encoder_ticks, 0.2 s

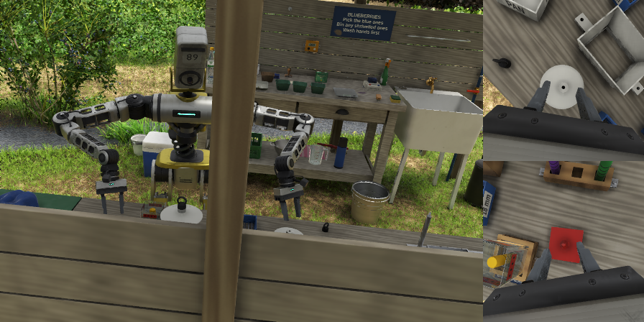R joints 68 68 -84 119 -121 61 40, 447 -255 87, 41 12 -90, 30 -96 0, 50. L joints 76 79 -91 107 -120 65 65, 459 434 97, 37 20 -91, 48 -88 0, 51. Torso joints 419. Base. Camera 1856 70 1012, -89 9 -44, 7 99 8
2818,2823,1091,3403,674,2742,2501,50,2913,2943,1015,3262,681,2784,2789,51,419,0,0,2048

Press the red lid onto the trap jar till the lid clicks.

2815,2817,1090,3396,672,2739,2501,50,2913,2943,1015,3262,681,2784,2789,51,419,0,0,2048
